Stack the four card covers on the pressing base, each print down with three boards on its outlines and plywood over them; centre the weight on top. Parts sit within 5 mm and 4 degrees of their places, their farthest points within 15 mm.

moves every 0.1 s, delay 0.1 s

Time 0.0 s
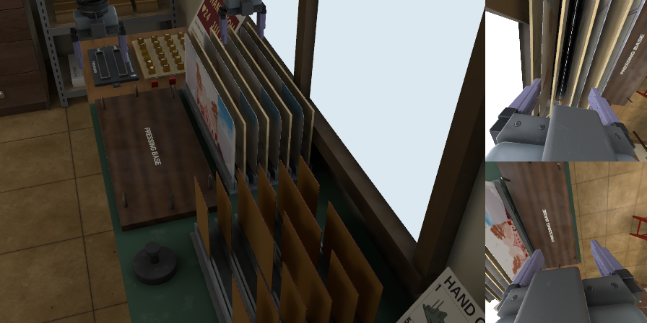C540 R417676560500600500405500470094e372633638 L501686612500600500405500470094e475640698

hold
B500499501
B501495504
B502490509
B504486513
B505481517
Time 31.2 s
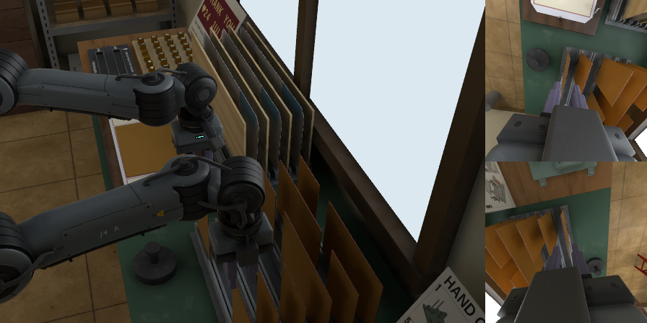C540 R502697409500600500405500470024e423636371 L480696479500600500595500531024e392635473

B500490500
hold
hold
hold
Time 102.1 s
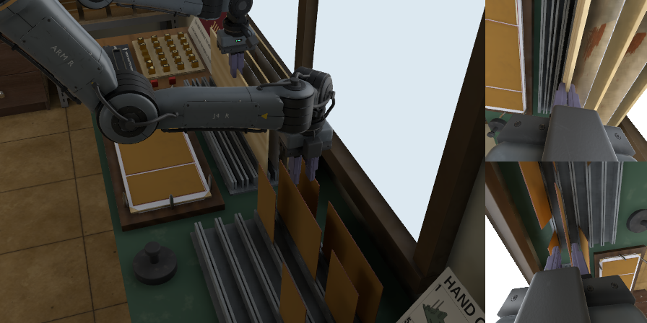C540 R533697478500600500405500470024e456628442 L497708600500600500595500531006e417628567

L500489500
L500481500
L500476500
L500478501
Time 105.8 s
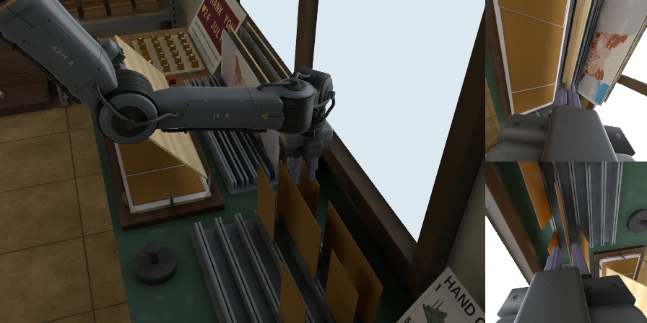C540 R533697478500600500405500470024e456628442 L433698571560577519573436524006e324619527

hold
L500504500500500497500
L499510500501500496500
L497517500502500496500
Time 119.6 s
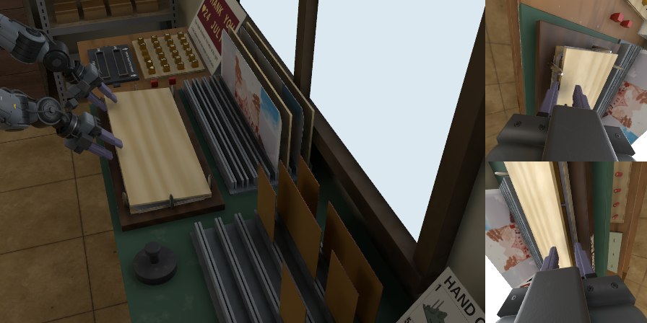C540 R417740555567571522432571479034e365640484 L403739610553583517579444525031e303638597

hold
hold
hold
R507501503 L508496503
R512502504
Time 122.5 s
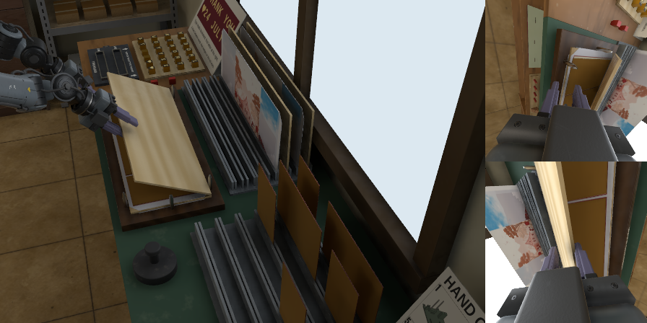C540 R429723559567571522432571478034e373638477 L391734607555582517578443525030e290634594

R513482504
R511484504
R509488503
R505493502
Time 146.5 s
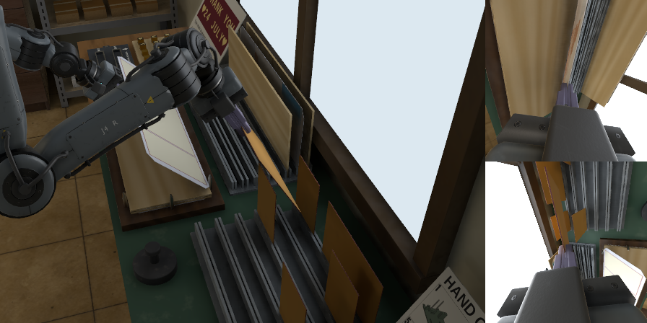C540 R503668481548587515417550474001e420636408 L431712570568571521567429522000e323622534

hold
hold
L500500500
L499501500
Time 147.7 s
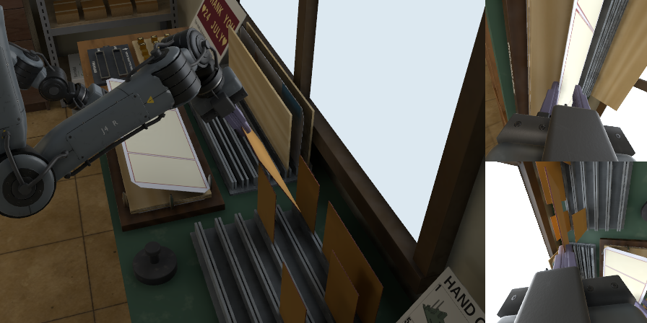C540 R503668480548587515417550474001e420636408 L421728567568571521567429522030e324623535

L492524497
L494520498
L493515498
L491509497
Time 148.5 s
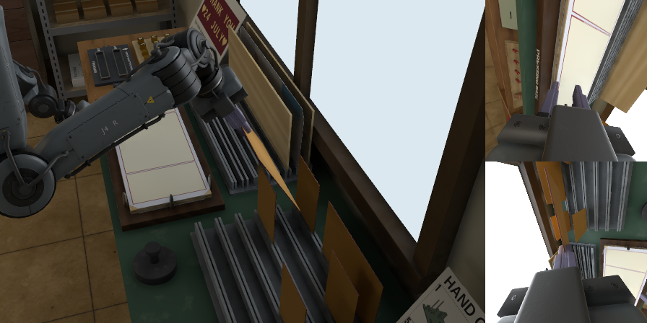C540 R503668480548587515417550474001e420636408 L413736564567571521567429522030e327625535

L509465499499500505500
L525470499497500509500
L538474500496500511500
L543477500496500513500
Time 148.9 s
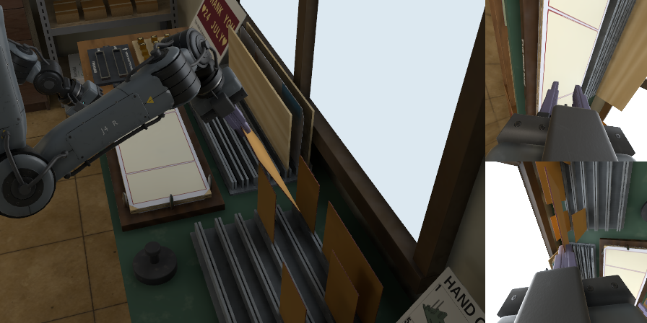C540 R503668480548587515417550474001e420636408 L420722564560578519574437524030e321620532

L545478500496500515500
L545478500496500515500e537524503
L544478499495500514500e542525509
L543478500495500515500e548525517
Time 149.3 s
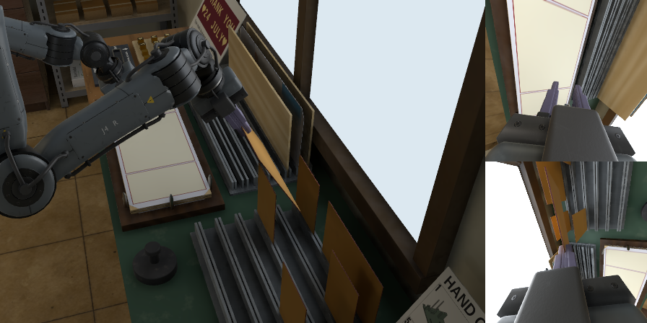C540 R503668480548587515418550474001e421636408 L440712564542590514585456527030e334628532

L544477499495500515500e553525529
L545479499496500514500
L545482500496500513500
L547484500496500511497
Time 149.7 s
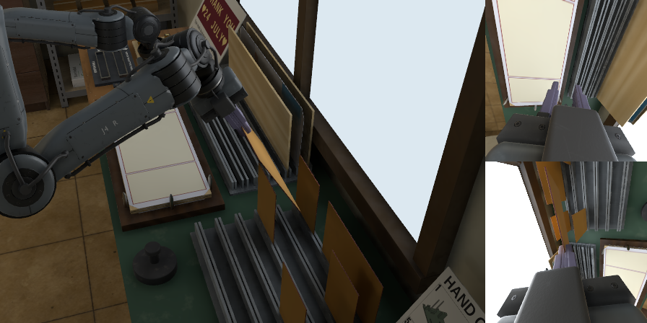C540 R503668480548587515417550474001e421636408 L460702564522597507593477530030e357639544

L549488499497500510500
L550492500498500508496
L552495500498500506500
L552497499498500505500
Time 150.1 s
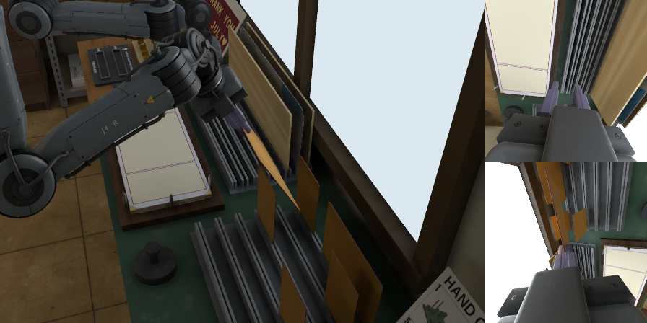C540 R503668481548587515418550474001e421636407 L482698564508600503595491531028e385640553

L550498500498500504500
L547498501499500504500
L536499500499500503500
L524499500
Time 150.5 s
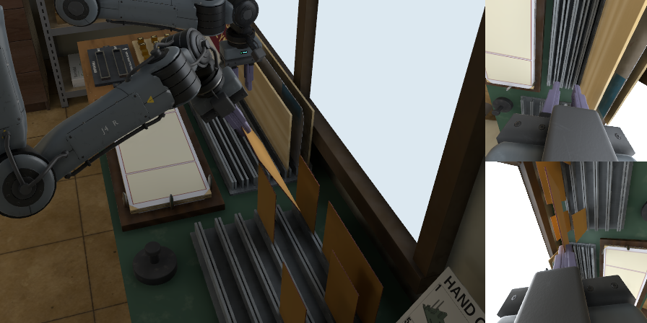C540 R503668480548587515418550474001e421636407 L503696564501600501595499531026e413631552

L511501500500500501497
L504500500500500500497
hold
hold
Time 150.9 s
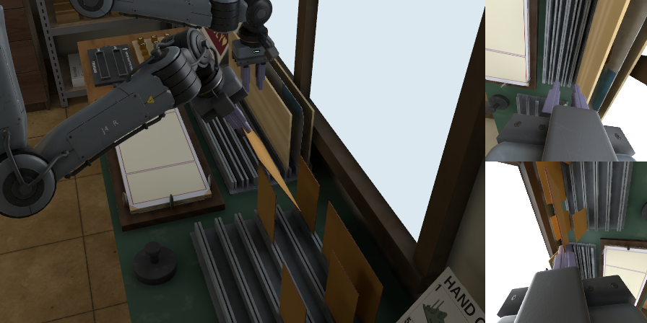C540 R503668480548587515417550474001e421636408 L508696564500600500595500531026e421626552

L499500500500500500497
L500500500
hold
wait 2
B499504500
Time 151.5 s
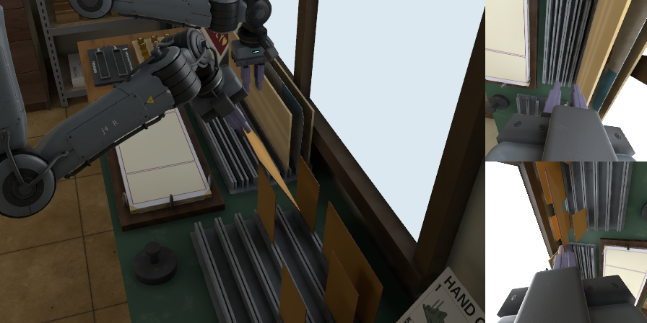C540 R503668480548587515417550474001e420636408 L508697564500600500595500531023e421627552

B496510500
B493519500
B490527500
B487534500
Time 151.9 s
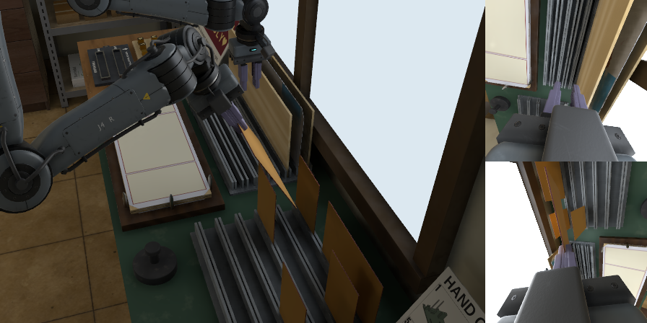C540 R501668484548587515417550474001e418636411 L505696567500600500595500531023e418627555

B484541500
B482547500
L499500501 B481553500
B479557500
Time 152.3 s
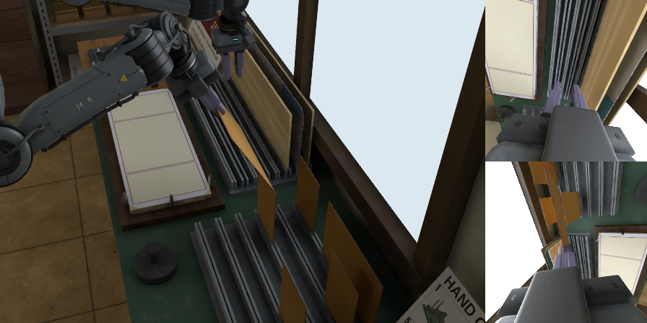C540 R489668499547587515417550474001e406636426 L493697582500600500595500531023e406627570

B478560500
B477562500
B476563500
B476563500
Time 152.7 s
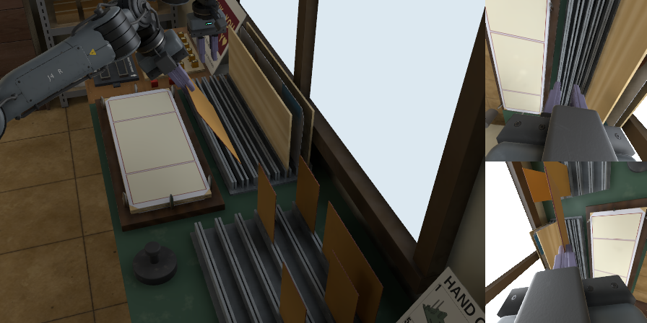C540 R471668521547587515417550474001e388636448 L475697605500600500595500531023e388627593

B477562500
B478560500
B479557500
B480553500
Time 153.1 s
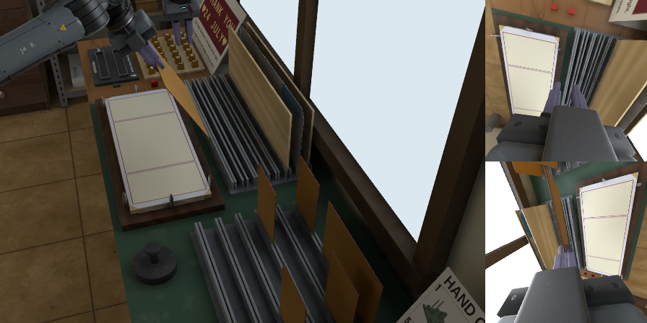C540 R453668544547587515417550474001e370636472 L457696628500600500595500531023e370627616

B482548500
B484541500
B487534500
B490527500
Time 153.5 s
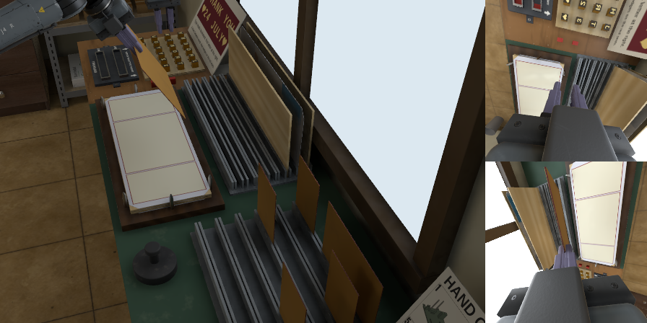C540 R438668563547587515417550474001e355636490 L442697646500600500595500531023e355627634

B493520500
B496512500
hold
hold
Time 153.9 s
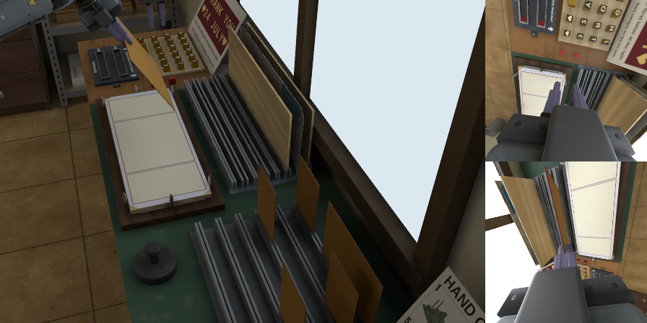C540 R432668571547587515417550474001e349636497 L436697654500600500595500531023e349627642

R500506500501500498500 B500500500
R499515502501500496500e526478458
R499523500502500494500e533470453
R498530499503500493500e532470463
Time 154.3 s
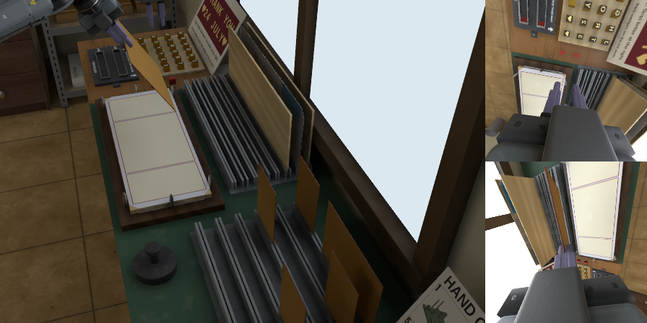C540 R432671571550585516419553474001e355631488 L436697654500600500595500531023e349627642

R498535497503500491500e525478479
R497542498503500489500e516490494
R497546497503500488500e506502506
R498547497504500488500e497511514
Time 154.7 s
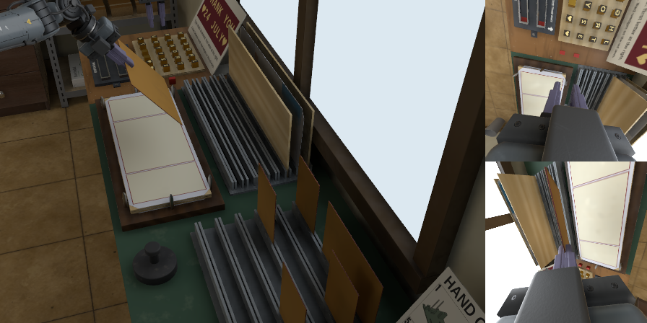C540 R431686571561577520426564477001e366622479 L436697654500600500595500531023e349627642

R497547499504500488500e490516520
R497545500503500489500e488517524
R497541500503500490500e489517525
R498537500502500492500e491515524
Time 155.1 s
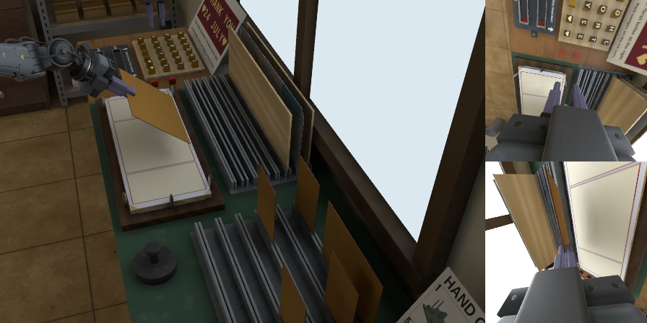C540 R430707570573564523439577481001e363628486 L436697654500600500595500531023e349626642

R498530500501500495500e493512522
R499520501
R500513500500500500523
hold
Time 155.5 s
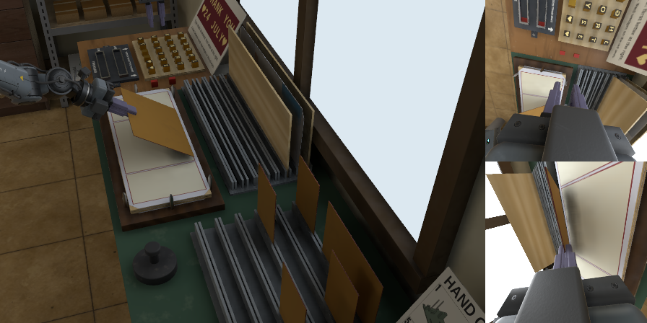C540 R429720570578557525446582482001e360633496 L436696654500600500595500531023e349627642

hold
hold
hold
hold
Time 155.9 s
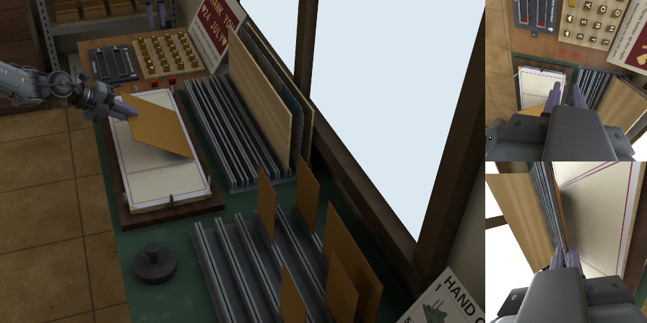C540 R430722570578557525445582482018e360633496 L436697654500600500595500531023e349627642

R498502499
R494508498
R489516497
R485522496
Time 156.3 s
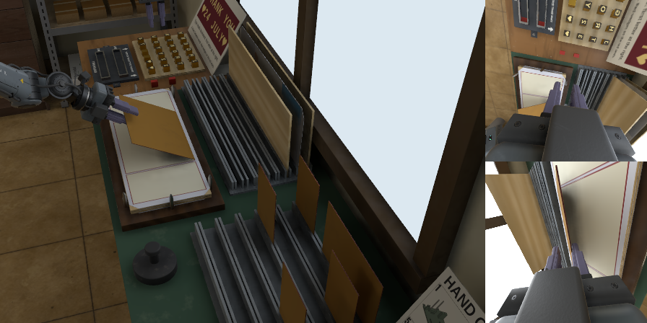C540 R428723569578557525445582482024e359634497 L436696654500600500595500531023e349627642

R484525496
R486527496
R489524497
R491517497
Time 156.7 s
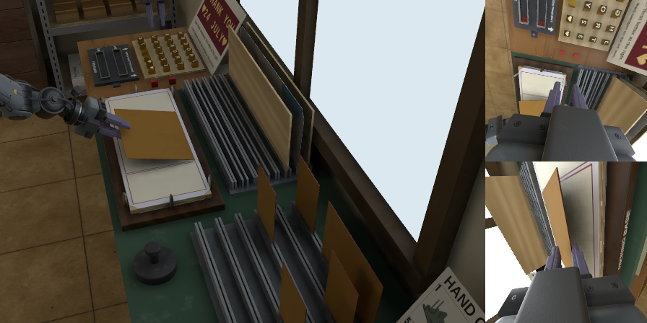C540 R422734567578557525445582482024e354637504 L436697654500600500595500531023e349627642

R490509496e497501506
R488501496e498499497
R489490496
R491477497
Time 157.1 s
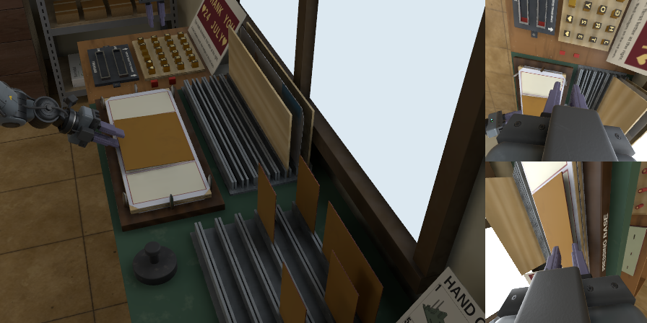C540 R417738566578557525446582482024e352638507 L436696654500600500595500531023e349626642

R496468498500500502500
R504468502498500506500
R511473506497500510500e517488476
R518478510496500513500e523488483
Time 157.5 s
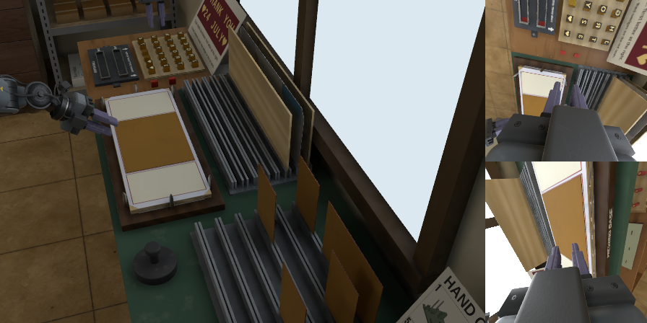C540 R415726565575561524442579481024e353634494 L436697654500600500595500531023e349626642

R522482510495500516500
R523482511495500517500
R523481511495500518500
R522481511495499518500
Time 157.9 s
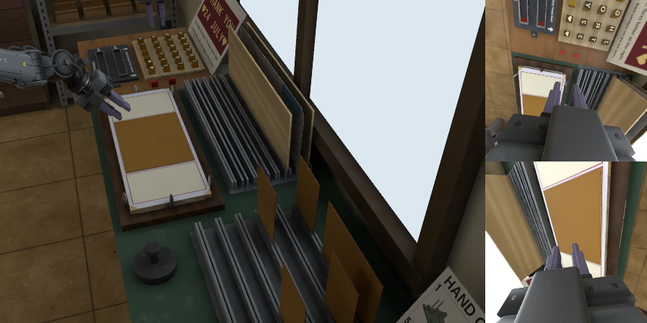C540 R424717570559578519425562476024e362629489 L436697654500600500595500531023e349626642

R522481512494499517500e500511524
R522481511494500517500e490520543
R520482511495500518500e490521558
R520482509494500519500
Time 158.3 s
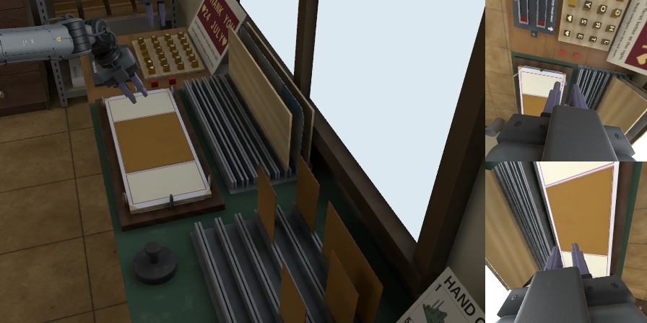C540 R435709575537592511412539472024e363633499 L436697654500600500595500531023e349627642

R521480509494500518500
R520480510495500516500
R516484509496499514500
R512488507497499511500
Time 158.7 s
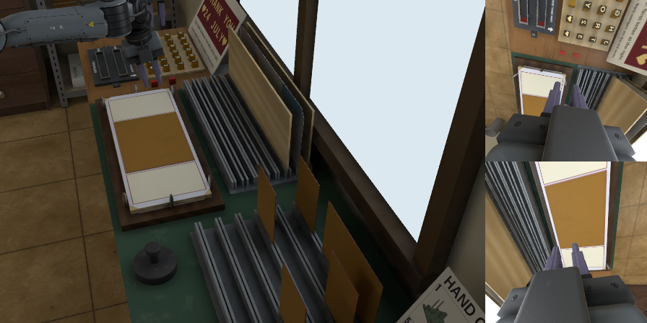C540 R443700579511599504405512470024e367636527 L436696654500600500595500531023e349626642

R507492504497500507500
R503496502
hold
hold
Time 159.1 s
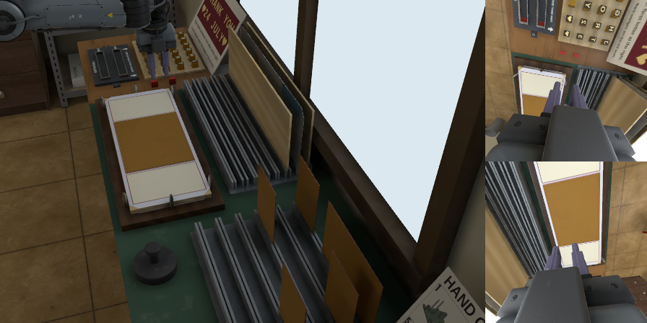C540 R447696581500600500405500469024e373633538 L436696654500600500595500531023e349627642

R501500499
hold
hold
B500498500
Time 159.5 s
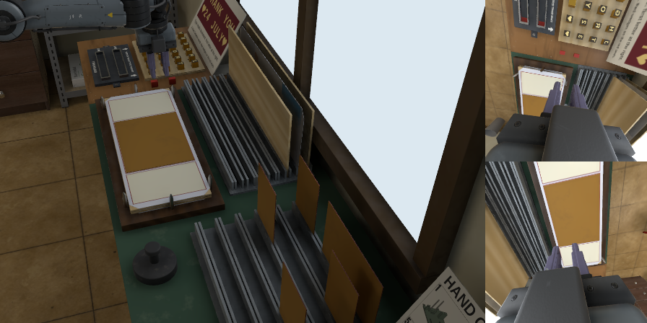C540 R447696581500600500405500469024e373633537 L436697654500600500595500531023e349626642

B501493500
B502486500
B503479500
B504474500
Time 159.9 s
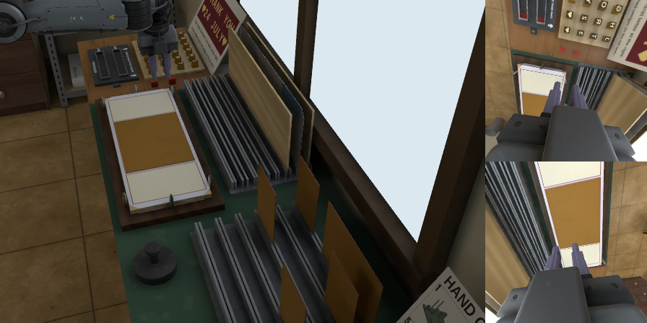C540 R449697577500600500405500469024e375633535 L438696650500600500595500531023e350627639

B504468501
B505463501
B506458501
B506453500
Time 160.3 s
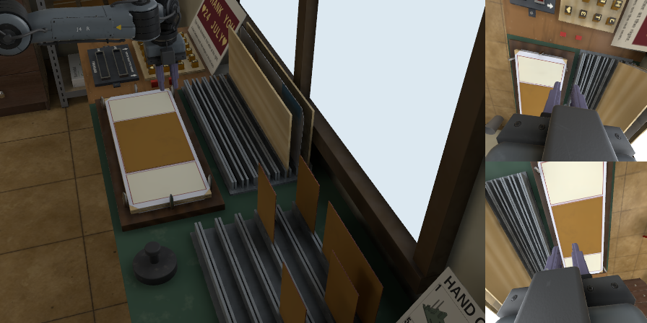C540 R455697564500600500405500469024e381633522 L444697637500600500595500531023e356626626

B507448500
B508444501
B508441501
B508438501
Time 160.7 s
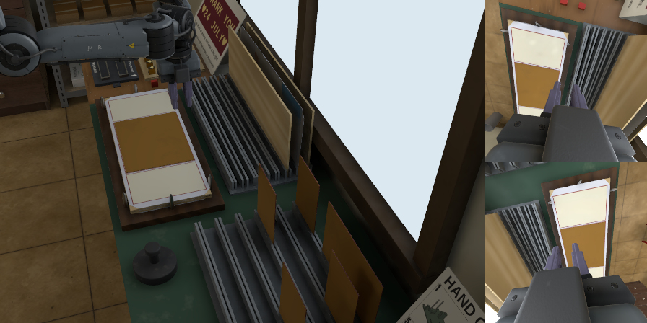C540 R466696543500600500405500469024e391633502 L455696616500600500595500531023e366627606

B509435501
B510433501
B510431501
B509430501
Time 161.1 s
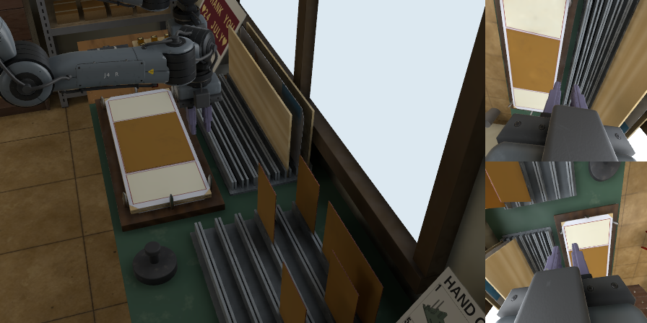C540 R479696516500600500405500468024e404633476 L468696589500600500595500532023e379627580

B509429501
B510430501
B510430501
B509431501
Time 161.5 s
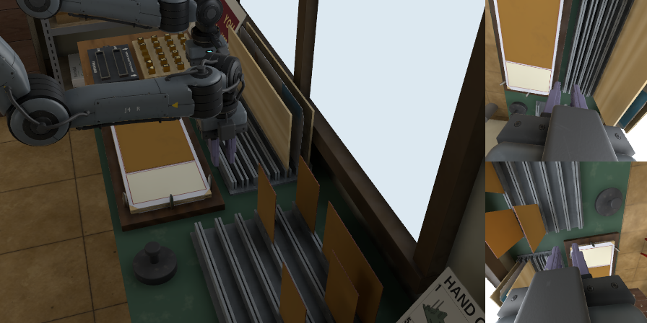C540 R493696488500600500405500468024e418633447 L482697561500600500595500532023e393627551

B509432501
B509435500
B509438500
B508440501
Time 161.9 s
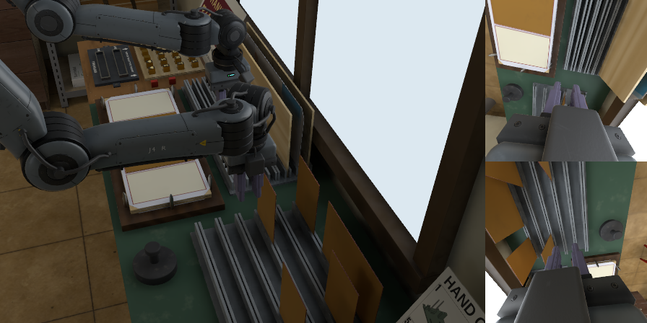C540 R507696461500600500405500468024e432633420 L495696534500600500595500532023e406627524

B508444501
B507448501
B506453501
B506457501
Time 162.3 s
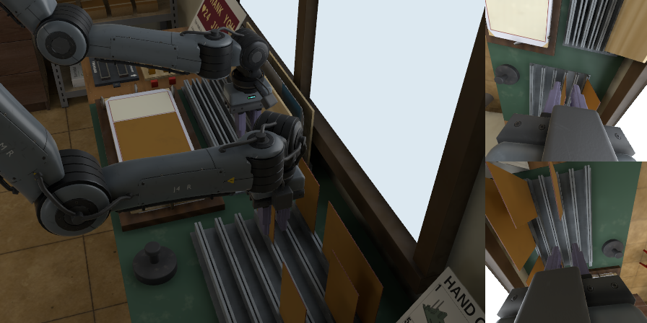C540 R518696440500600500405500468024e443633397 L506696512500600500595500532023e418626501

B505462500
B505468500
B504474500
B503480500
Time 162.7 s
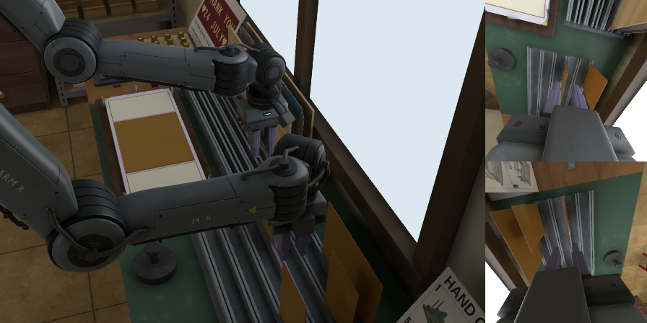C540 R525696425500600500405500468024e451633382 L513697498500600500595500532023e425626486

B502485500
B501491501
hold
hold
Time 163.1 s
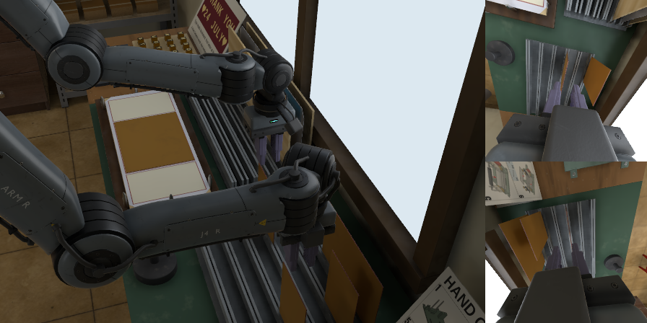C540 R528696420500600500405500467024e455633376 L516697493500600500595500533023e429626480

hold
hold
R499505497 L500505498
R497512495500501500500 L500512495500501500500
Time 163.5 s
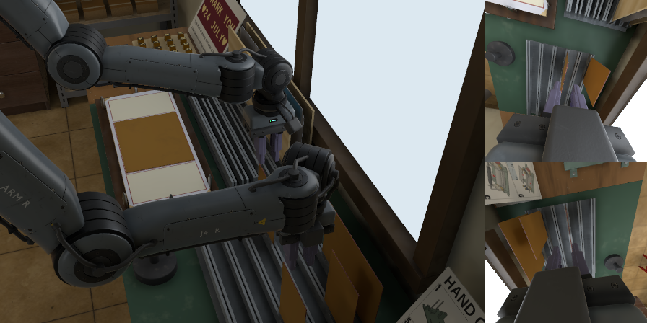C540 R527697421500600500405500467024e455633376 L515697493500600500595500533023e428626480

R496520493500502500500 L500520492
R496525492 L500525492500502500500
R497525493 L500525494
R498523497 L500522496
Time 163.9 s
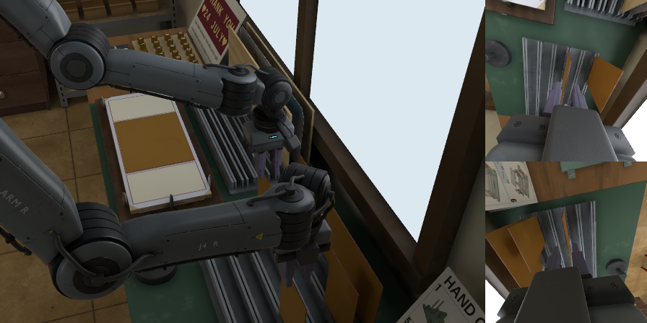C540 R526706417500600500405500469024e455633372 L515706490500600500595500530023e430625478

R500518499 L501518499
R501513500 L501514500
R501507499 L501507500
hold
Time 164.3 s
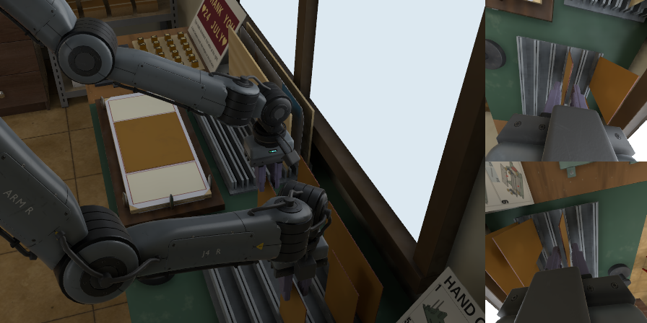C540 R526713417500600500405500469024e457633370 L516713490500600500595500530023e434622478

R499501500
R499500501500501500476 L499500500500500500477
R500500500
L500500500
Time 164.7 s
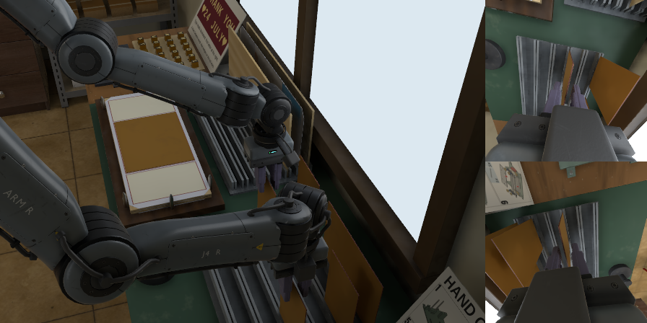C540 R526713417500600500405500470024e457633369 L515714490500600500595500530023e434622477

hold
hold
hold
R499500500 L500499500
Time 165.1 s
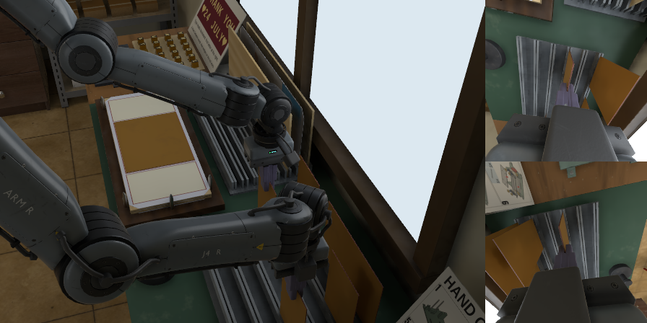C540 R526713417500600500405500470001e457633369 L516714490500600500595500530001e434622477

R500493500 L500493500
R500485500 L500485500
R501476501 L500476500
R500472501 L500472501
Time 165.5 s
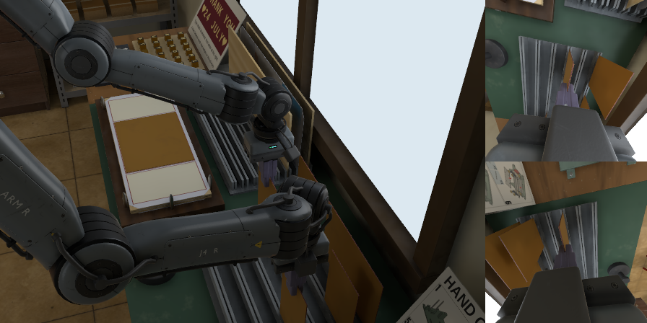C540 R526709417500600500405500470001e455633370 L516709489500600500595500530001e433623477

R496478499501499497500 L495479503501500497500
R491489496502500494500 L489489504502500494500
R482497492503500490500e476510471 L478498504503500490500
R479498492504500486500 L473499507504500486500
